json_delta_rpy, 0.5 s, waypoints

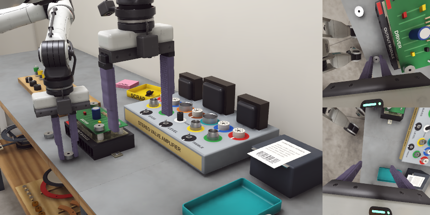R 528 -200 1017, 0 0 -100, 90 43 0, 108. L 356 27 839, 0 0 -100, 97 25 0, 24. Camera 467 -850 1288, 14 92 -36, 99 -16 -3

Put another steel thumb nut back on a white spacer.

{"right": {"position": {"x": -0.1, "y": -0.2, "z": 0.3}}, "left": {"position": {"x": 6.8, "y": 1.4, "z": 81.4}, "rotation": {"roll": -0.2, "pitch": 0.1, "yaw": 51.6}, "grip": 0.00}}
